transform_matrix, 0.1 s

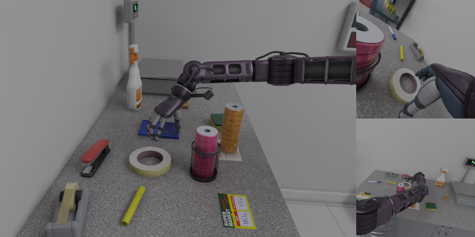R 634 -269 87, 6 8 -100, 68 72 10, 81, tips 13 -8 104, 18 86 105, 4 87 105, -11 87 102, -23 86 87. Camera 594 453 499, 1 -90 -44, -100 -4 5
matrix: -0.726 0.685 0.060 0.634 0.687 0.722 0.079 -0.269 0.011 0.099 -0.995 0.087; gripper: 0.081; thumb: 0.013 -0.008 0.104; index: 0.018 0.086 0.105; middle: 0.004 0.087 0.105; ring: -0.011 0.087 0.102; little: -0.023 0.086 0.087

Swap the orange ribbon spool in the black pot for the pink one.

matrix: -0.717 0.694 0.068 0.640 0.697 0.713 0.076 -0.272 0.004 0.102 -0.995 0.054; index: 0.018 0.087 0.105; little: -0.024 0.086 0.087
